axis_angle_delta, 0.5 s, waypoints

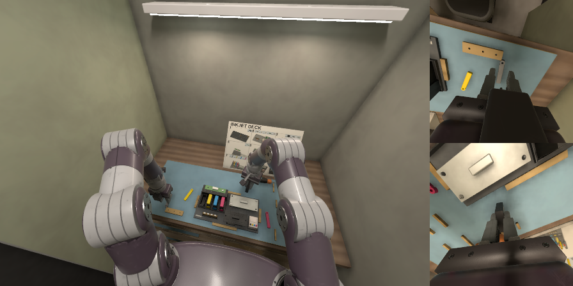R 507 -86 56, -1 0 -100, 35 94 0, 15. L 340 330 69, 0 0 -100, -1 100 0, 28. Base. Camera 24 16 836, 70 13 -70, 18 -98 0

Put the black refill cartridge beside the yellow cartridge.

right position: -0.5 1.0 8.4; rotation: 0.04 -0.39 0.92 0.8; gripper: 0.0
left position: 0.0 0.0 0.0; gripper: 2.8
base: 0.0 0.0 0.0
